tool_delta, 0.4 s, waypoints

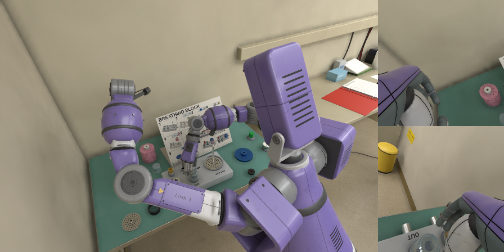R -36 775 674, 0 100 0, -41 0 -91, 48, tips 15 16 125, 24 78 126, 6 79 125, -10 40 66. L -282 487 670, 0 100 0, 65 0 -76, 12, tips 17 -28 106, 17 -66 108, 6 -43 74, -10 -41 66. Base. Camera 910, -4 61 79, 100 7 0

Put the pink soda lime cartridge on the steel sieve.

R499500501500500500499t500500500i500499500m500499500r500500501 L500499500t500501500i500501500m500500500r500500499 B557479545
